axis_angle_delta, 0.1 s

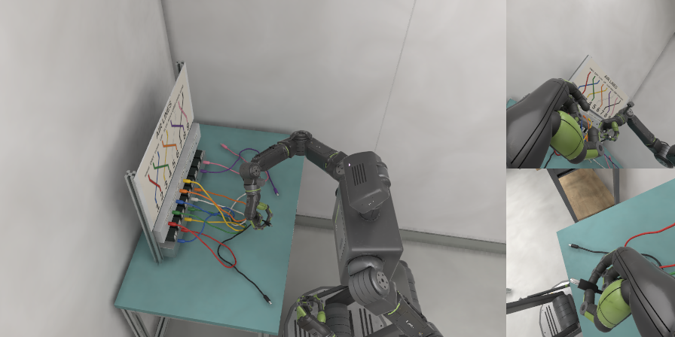R 338 -140 189, -67 31 -68, 65 68 -34, 2, tips 18 34 106, 19 57 108, 6 45 62, -10 43 55, -22 42 50. L 209 180 249, 8 -99 9, -87 -11 -49, 17, tips 17 -25 106, 17 -69 108, 6 -44 75, -10 -40 66, -21 -39 59. Base. Camera 370 875 1746, 1 -64 -77, -100 0 -2

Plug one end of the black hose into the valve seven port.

right position: 1.2 -5.8 1.6; rotation: -0.98 -0.01 -0.17 4.1; gripper: 0.0; thumb: 0.3 2.3 -1.5; index: 0.5 -2.3 -1.7; middle: 0.0 0.0 0.0; ring: 0.0 -0.1 0.0; little: 0.0 0.0 0.0
left position: 0.0 0.0 0.0; rotation: -0.33 0.94 0.00 0.1; gripper: 1.7; thumb: 0.0 0.0 0.0; index: 0.0 0.0 0.0; middle: 0.0 0.0 0.0; little: 0.0 0.0 -0.1
